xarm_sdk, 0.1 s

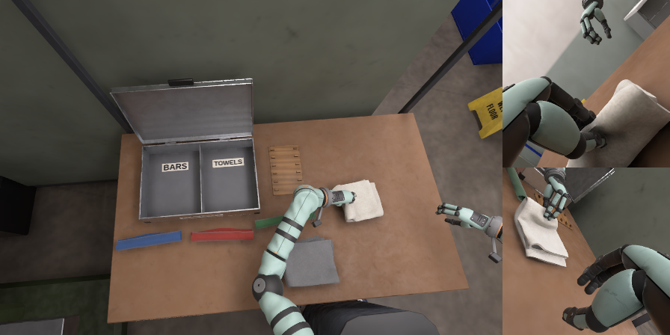R 455 -240 962, 24 24 -94, 67 66 34, 28, tips 13 19 104, 18 60 105, 3 59 105. L 545 37 908, 6 -50 -87, -7 86 -50, 3, tips 13 -26 105, 19 -42 105, 3 -42 107. Base. Camera 339 402 1891, 34 -4 -94, -9 -100 0
right.set_servo_cartesian([455.5, -240.5, 962.0, 160.0, 0.0, 134.6])
right.set_gripper_position(300)
right.move_thumb(12.6, 18.7, 104.4)
right.move_index(17.8, 60.2, 104.9)
right.move_middle(3.3, 59.3, 105.3)
left.set_servo_cartesian([545.4, 37.5, 907.5, -150.0, 0.9, -174.8])
left.set_gripper_position(34)
left.move_thumb(13.1, -26.0, 104.7)
left.move_index(18.6, -42.0, 105.5)
left.move_middle(3.3, -41.8, 106.6)
base.move(0.0, 0.0, 0.0)

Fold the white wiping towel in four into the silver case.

right.set_servo_cartesian([455.5, -240.3, 962.0, 160.0, 0.0, 134.6])
right.set_gripper_position(298)
right.move_thumb(12.3, 18.1, 104.2)
right.move_index(17.9, 60.5, 105.0)
right.move_middle(3.3, 59.2, 105.3)
left.set_servo_cartesian([545.5, 46.3, 890.5, -146.0, 0.6, -174.8])
left.set_gripper_position(0)
left.move_thumb(16.8, -61.1, 87.6)
left.move_index(13.8, -17.4, 91.3)
left.move_middle(4.8, -28.7, 98.9)
base.move(-0.1, 0.0, 0.0)
